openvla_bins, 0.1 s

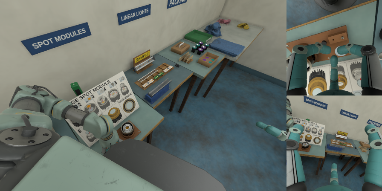R 352 53 309, -63 -54 55, 77 -32 56, 142, tips 0 -82 147, 71 41 147, -71 41 147. L -166 274 657, 0 64 77, -52 65 -55, 17, tips 0 16 132, 15 -8 132, -14 -8 132. Base. Head 25 50. Camera 757, 0 -64 -77

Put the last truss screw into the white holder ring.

128 128 128 128 128 128 255 128 128 128 128 128 128 128 128 128 126 133 128 128 133 134 30 128 128 128 128 128 128 128 128 128 128 128 128 128 128
